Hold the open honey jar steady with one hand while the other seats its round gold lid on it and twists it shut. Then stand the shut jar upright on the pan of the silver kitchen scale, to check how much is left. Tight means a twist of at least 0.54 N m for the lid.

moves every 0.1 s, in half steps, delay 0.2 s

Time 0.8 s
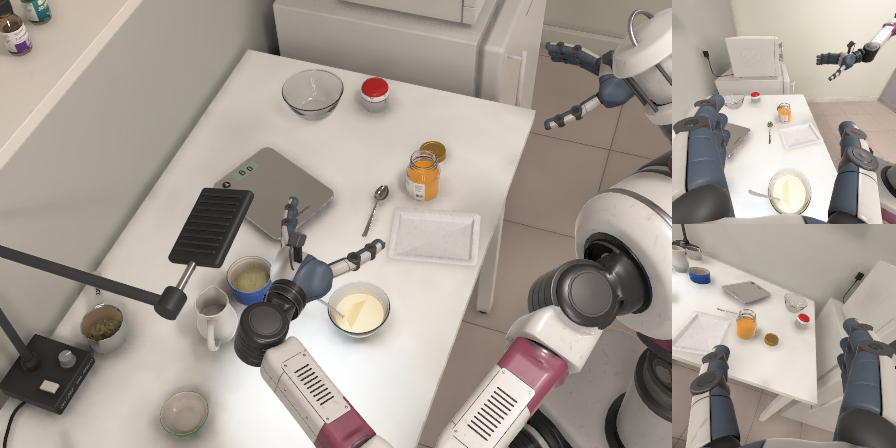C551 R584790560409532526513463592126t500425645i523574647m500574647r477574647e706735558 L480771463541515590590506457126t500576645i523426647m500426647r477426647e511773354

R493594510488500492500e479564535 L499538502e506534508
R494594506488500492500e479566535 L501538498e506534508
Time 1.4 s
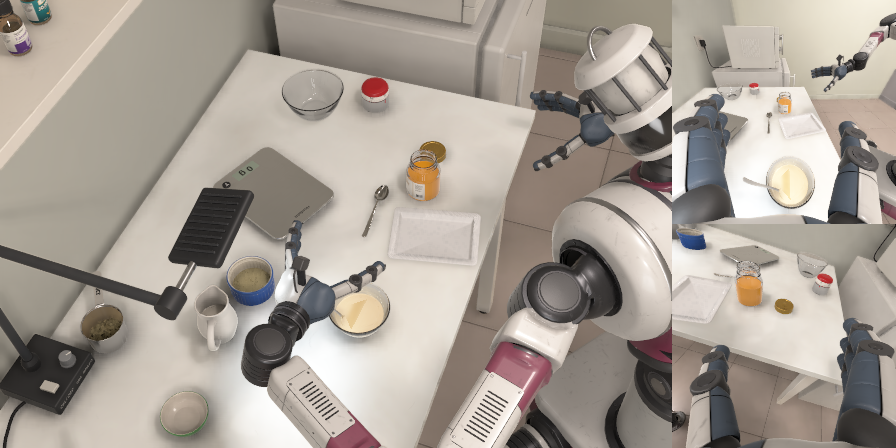C551 R582823563412544520510476597126t500425645i523574647m500574647r477574647e698757570 L480785463541515590590506458126t500576645i523426647m500426647r477426647e514784357

R498560499491500495500e491550522 L503518497503500503500e513524506
R500526500e496524511 L504504495e507512504
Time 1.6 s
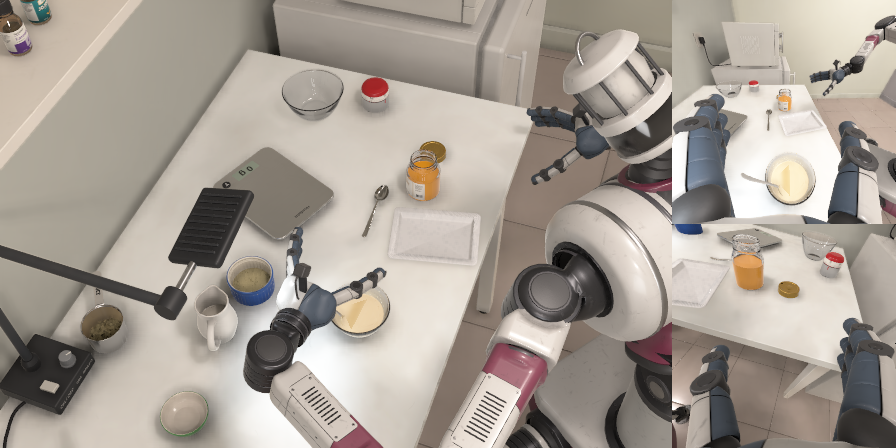C551 R582834563414547518510480598126t500425645i523574647m500574647r477574647e696764573 L480789463541515590590507458126t500576645i523426647m500426647r477426647e515787357

R500506500 L501496496504502501500e502502501
R501500498
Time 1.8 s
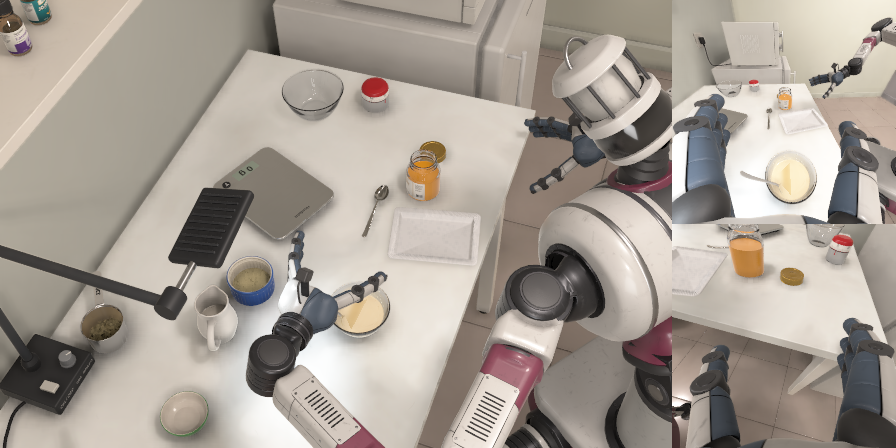C551 R581837563414548517510482598126t500425645i523574647m500574647r477574647e696767575 L481789463541515590590508458126t500576645i523426647m500426647r477426647e516789358

hold
L499506502
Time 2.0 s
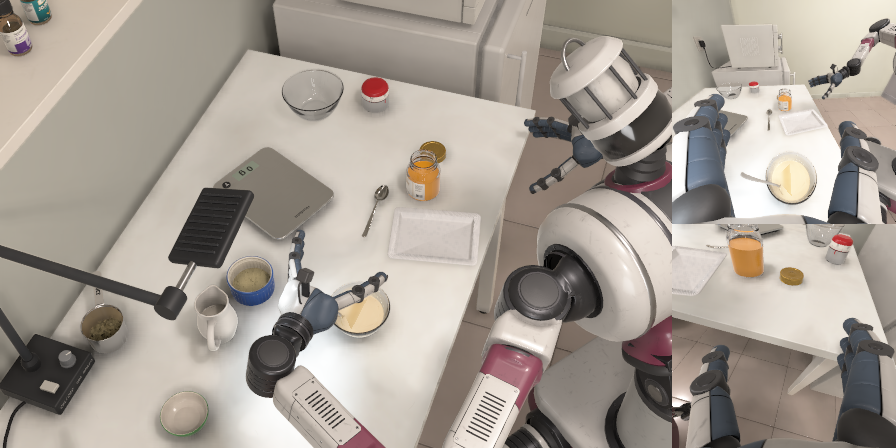C551 R582836563414548517510482598126t500425645i523574647m500574647r477574647e696767574 L481788462541514590590509457126t500576645i523426647m500426647r477426647e516789358

Rt500503500i500497500m500497500r500497500 Lt500496500i500504500m500504500r500504500
R491496501501498496500t500511500i500489500m500489500r500489500 L503502509498500499500t500488500i500512500m500512500r500512500
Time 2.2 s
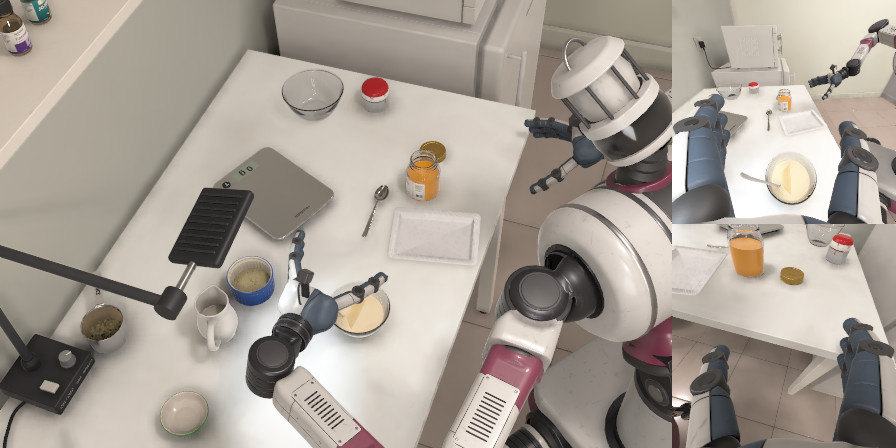C551 R582837563414548517510482598126t500425645i523574647m500574647r477574647e696767575 L481789463541514590590509457126t500576645i523426647m500426647r477426647e516789358

R480488504502496492500t500511500i500488500m500488500r500488500 L507504523t500488500i500512500m500512500r500512500
R461478511505494485500t500510499i500489499m500489499r500489499 L513510546498504499500t500490500i500511500m500511500r500511500
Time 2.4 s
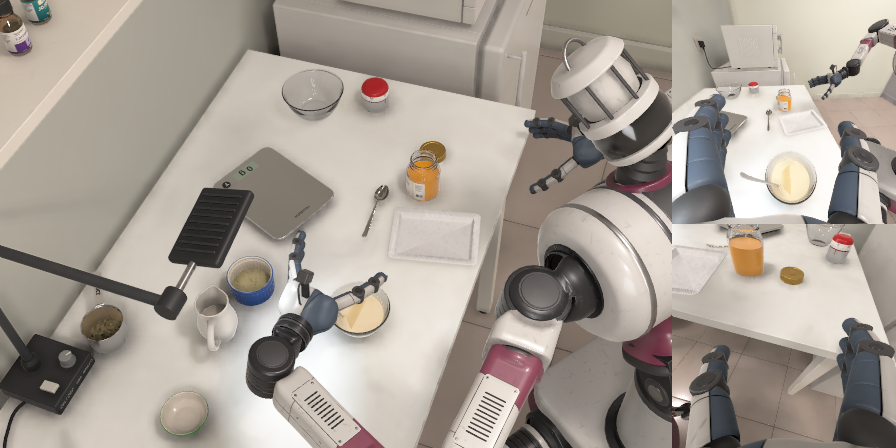C551 R581836563414549517509482598123t500429646i523569647m500569647r477569647e694766575 L481789463542514590590509457122t500571645i523431647m500431647r477431647e516789358

R443466516510492476500t500507499i500490499m500490499r500490499 L522514565498506499500t500493500i500511500m500511500r500511500
R423456518512488468500t500507500i500489500m500489500r500489500 L526518584496506501500t500494500i500511500m500511500r500511500
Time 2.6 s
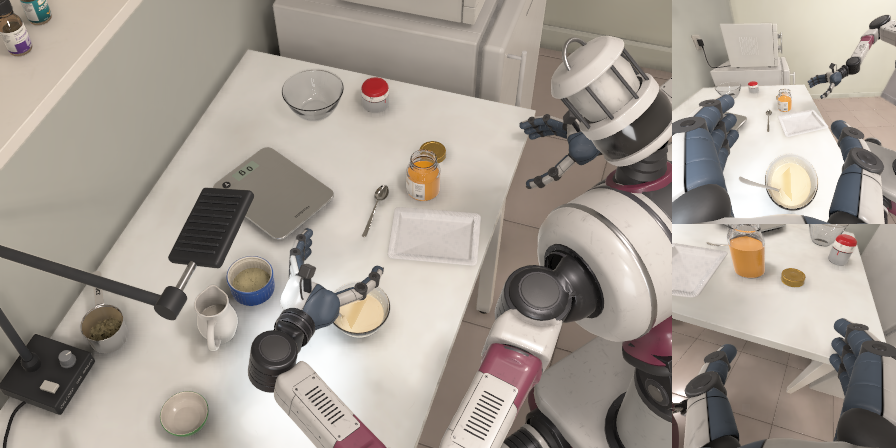C551 R577834564417553516506480598107t500436645i523561647m500561647r477561647e688759576 L483789468543514589589508456107t500564645i523439647m500439647r477439647e513788359

R414452519511486464500t500506500i500488500m500488500r500488500e342340442 L532520592496508501500t500494500i500504500m500504500r500504500
R429460520510488468500t500507500i500488500m500488500r500488500e384388443 L528518578496506501500t500493500i500504500m500504500r500504500
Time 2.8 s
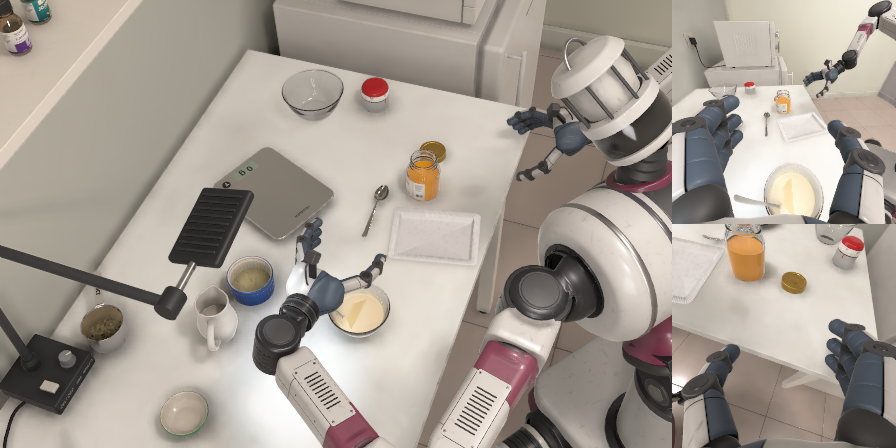C551 R569830566422561515499475597098t500439645i523555646m500555646r477555646e673742574 L486791477545516588588508454097t500561646i523446647m500446647r477446647e508787362

R448472513508490475500t500508500i500495500m500495500r500495500e431452466 L518514558498504499500t500496500i500501500m500501500r500501500
R459478510506490481500t500509499i500496500m500496500r500496500e460482486 L517510547498504499500t500491501i500508500m500508500r500508500
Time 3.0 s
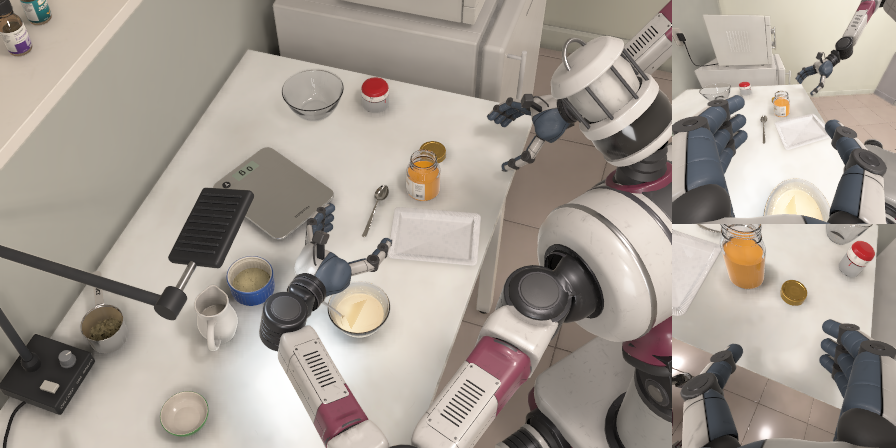C551 R561825568430570514491472595087t500443645i523547647m500547647r477547647e659729567 L489793485547517586587507451092t500557646i523447647m500447647r477447647e502786367

R462482509504490480500t500510499e462488488 L514510542497504501500t500497499i500501500m500501500r500501500
R462484509505490478500t500499500e457486484 L514512542497504501500t500494500i500503500m500503500r500503500
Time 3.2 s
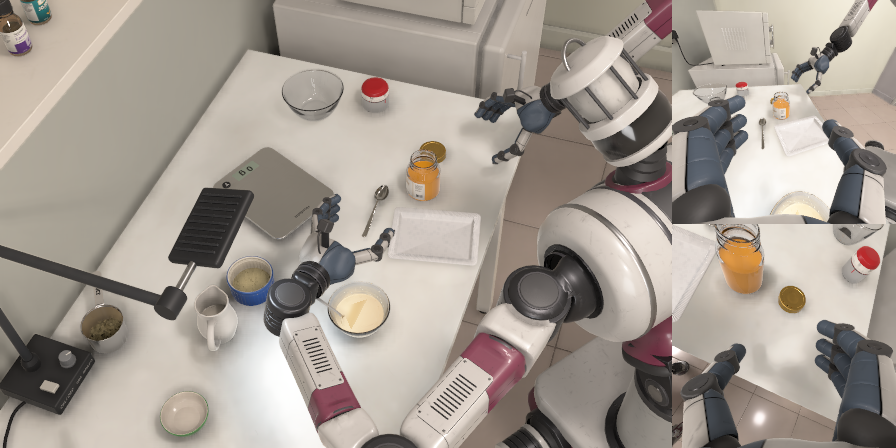C551 R557823569435575513485470594080t500447645i523545647m500545647r477545647e654727565 L491794491549517585586507449087t500555646i523450647m500450647r477450647e498786370

R459484510505488478500t500509500i500492500m500492500r500492500e454492488 L517514547498504499500t500500499i500498500m500498500r500498500
R457486510505486476500t500504500i500499500m500499500r500499500e461512505 L519518554496504499500
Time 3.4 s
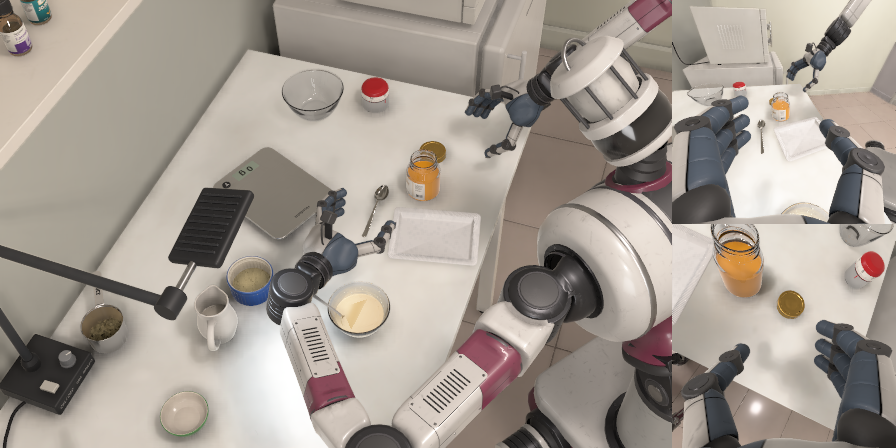C551 R552821570441580512479470593075t500451645i523544647m500544647r477544647e649725564 L492796495550518584585507448082t500552646i523451647m500451647r477451647e495785373

R456488507504484474500t500510500i500496500m500496500r500496500e462536522 L518518556496506501500
R451488510503480470500t500502500i500503500m500503500r500503500e453552529 L522522565496508501500
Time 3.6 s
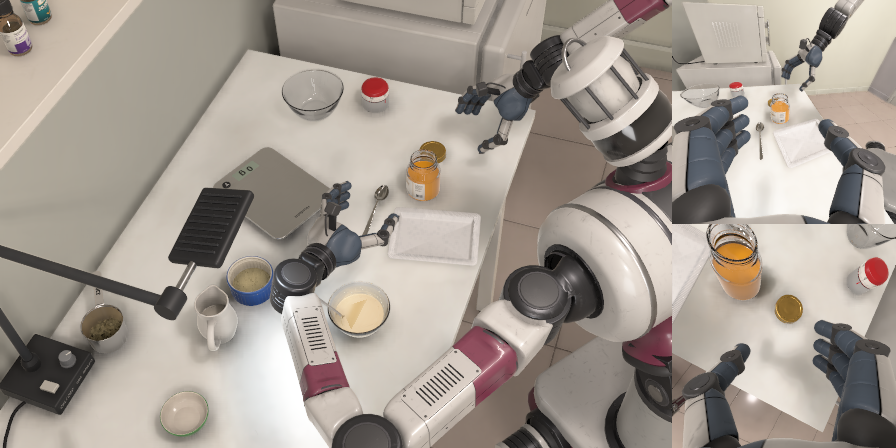C551 R548819571447584511472470591069t500454645i523540647m500540647r477540647e645726564 L494797501552519583584505446083t500551645i523451647m500451647r477451647e491784378

R443490514504476461500e426554521 L527532582496510501500
R443496514503472457500e403552501 L530542591494512500500e468496549
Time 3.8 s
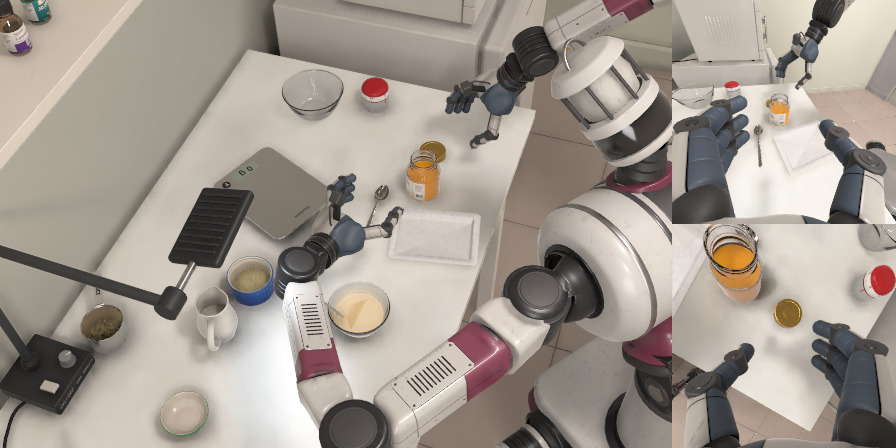C551 R543818572456590509462473589066t500457645i523540647m500540647r477540647e640732567 L497800508555521581582505443084t500552645i523450647m500450647r477450647e486783384

R448506513501470456500e393550488 L530550593492514500500e448492605
R457510512499468458500t500499500 L531556589491518501500
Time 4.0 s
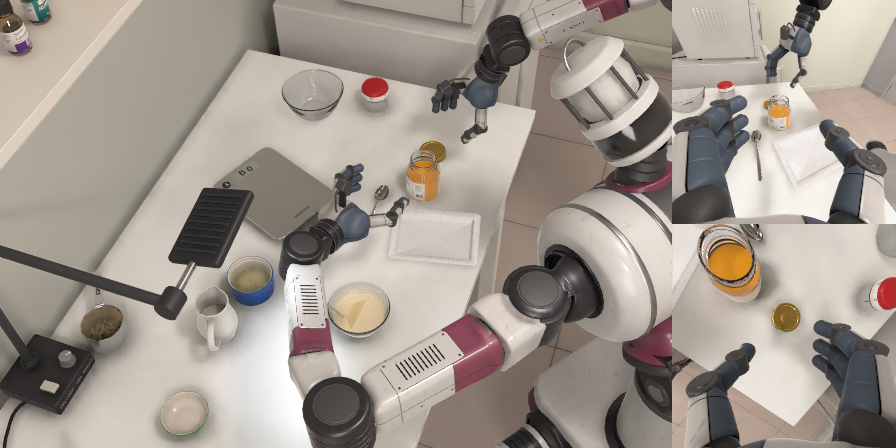C551 R537818573471595506449480584068t500456645i523543647m500543647r477543647e629738568 L500804517558523578580504440084t500552645i523450647m500450647r477450647e480783394

R465518510496468459500 L530568578491518501500
R473534506497478470500 L522572557494512500500
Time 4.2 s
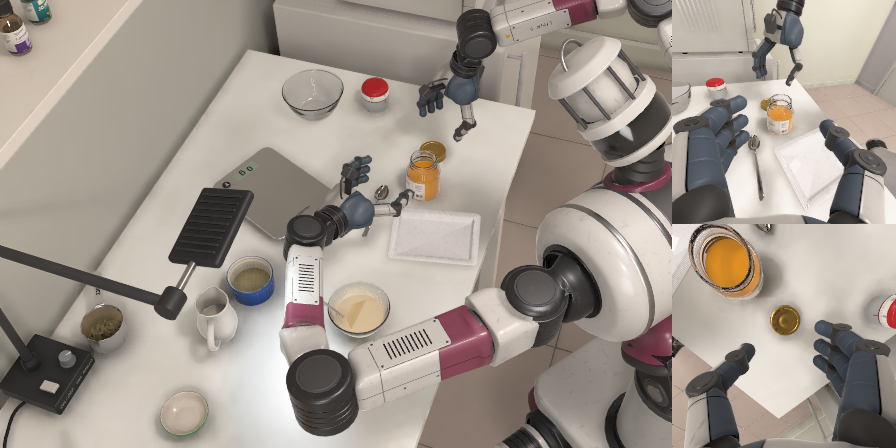C551 R532818575486599502437489577069t500456645i523543647m500543647r477543647e618743565 L504810527563525573575502434084t500552645i523450647m500450647r477450647e474782406

R481542507500490485500 L512560535
R492530504 L510536514499500502500
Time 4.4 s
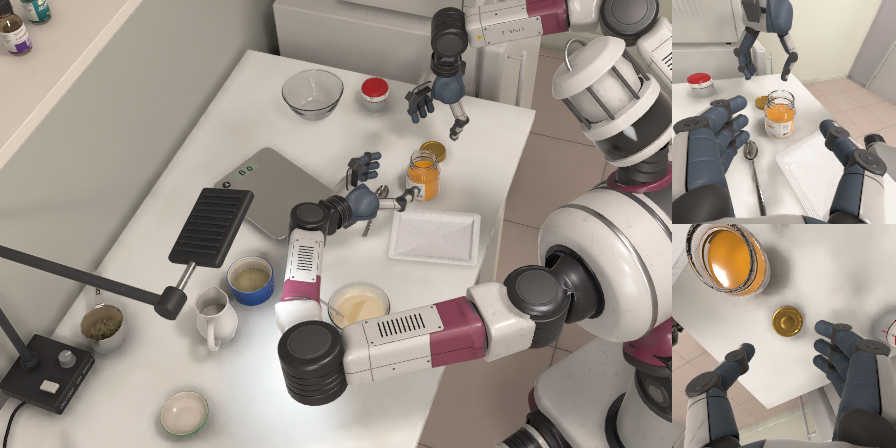C551 R529822575499600499429500571069t500456645i523543647m500543647r477543647e608751562 L506818534567527569572500430084t500552645i523450647m500450647r477450647e472783417

R497518501 L505520504
R499512502500500500500
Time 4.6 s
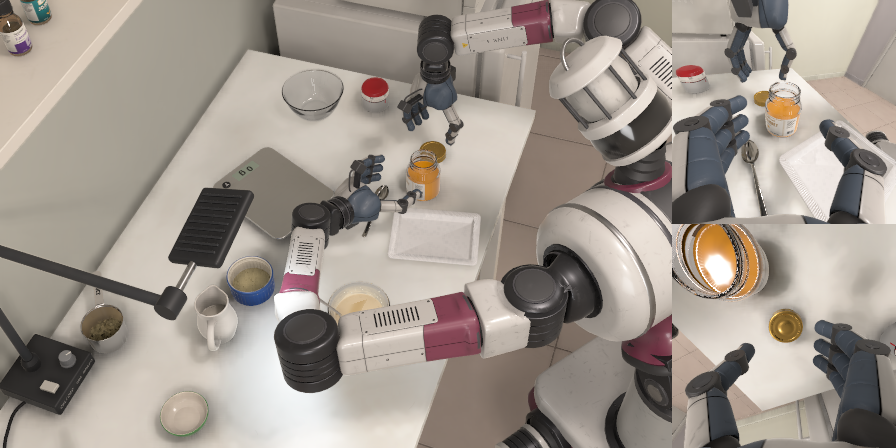C551 R528826575500600500428500570069t500456645i523543647m500543647r477543647e605753561 L507822536567527569571500430084t500552645i523450647m500450647r477450647e471785419

hold
L501500498
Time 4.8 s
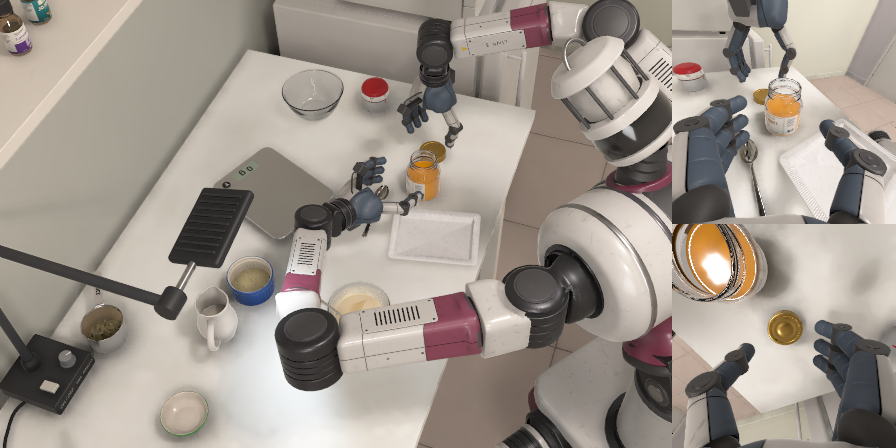C551 R528827575501600500428501570069t500456645i523543647m500543647r477543647e605754561 L507824536567527569572500430084t500552645i523450647m500450647r477450647e471785420

hold
hold
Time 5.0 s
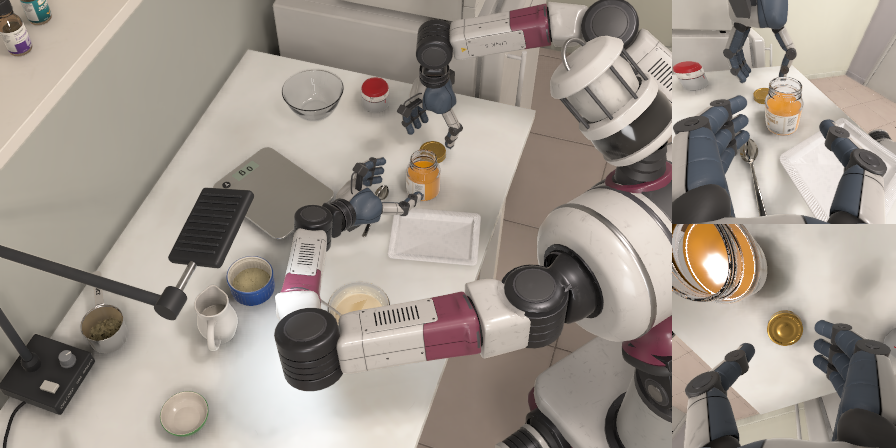C551 R528827575500600500428500570069t500456645i523543647m500543647r477543647e605754561 L507823536567528569572500430084t500552645i523450647m500450647r477450647e471785420

hold
R500506500 L505506506
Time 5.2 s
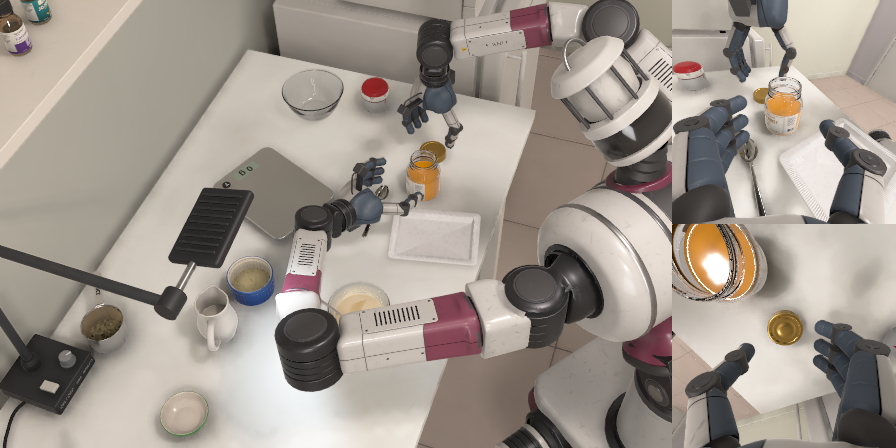C551 R528827576500600500428500570069t500456645i523543647m500543647r477543647e605754561 L507824536567528569572500430084t500552645i523450647m500450647r477450647e471785420

R500516500 L510516514
R499530502 L521528525
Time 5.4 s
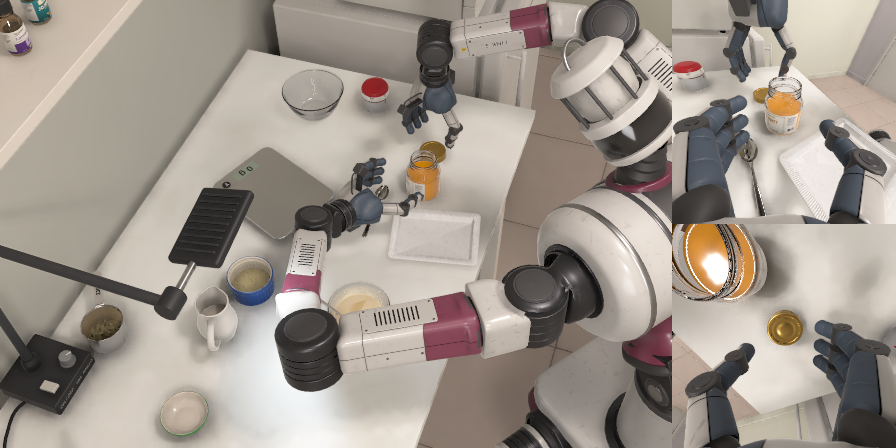C551 R528828575500600500428500570069t500456645i523543647m500543647r477543647e605754561 L508824536567528569572500430084t500552645i523450647m500450647r477450647e471785420

R497538501 L529534534
R499542502 L534536538
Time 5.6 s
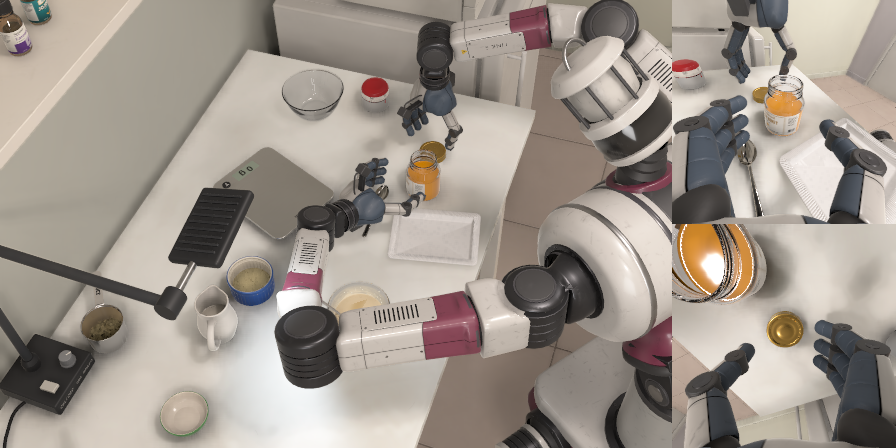C551 R528831576500600500428500570069t500456645i523543647m500543647r477543647e605756562 L510827539567528569572500430084t500552645i523450647m500450647r477450647e471786423

R499540502 L536532538
R500532500 L535524534
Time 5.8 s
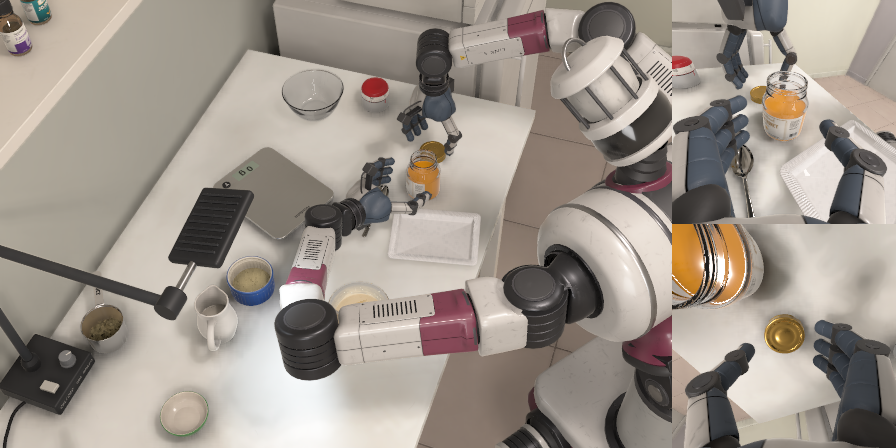C551 R528835576500600500428500570069t500456645i523543647m500543647r477543647e604758562 L513831543567527569571500430084t500552645i523450647m500450647r477450647e470788428

R500522500 L529516528
R500514500 L517510518
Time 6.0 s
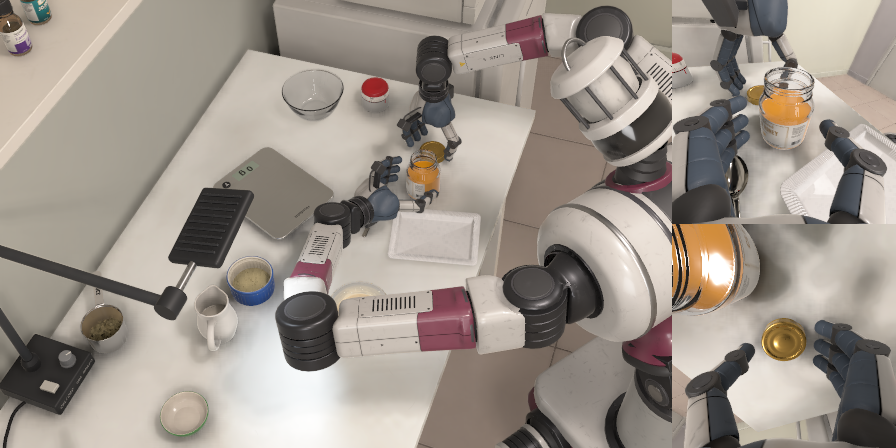C551 R528839576500600500428500570069t500456645i523543647m500543647r477543647e604760562 L517834547567528569571500430084t500552645i523450647m500450647r477450647e470790433

R500508500 L508504509
L503500503
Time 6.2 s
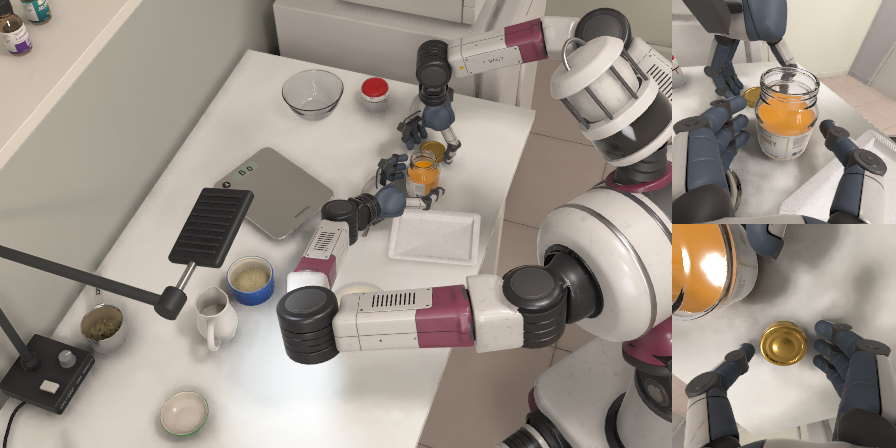C551 R528840576500600500428500570069t500456645i523543647m500543647r477543647e603761563 L520835549567528569572500430084t500552645i523450647m500450647r477450647e470791435

hold
hold
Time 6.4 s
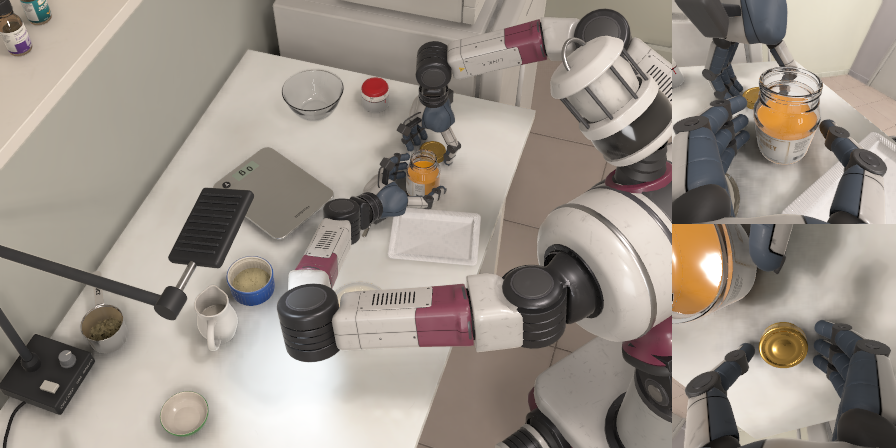C551 R528841576500600500428500570069t500456645i523543647m500543647r477543647e603761563 L520835550567528569572500430084t500552645i523450647m500450647r477450647e470791436

hold
Rt500505500i500495500m500495500r500495500 Lt500494500i500504500m500504500r500504500
hold
Ri500495500m500495500r500495500 Li500504500m500504500r500504500
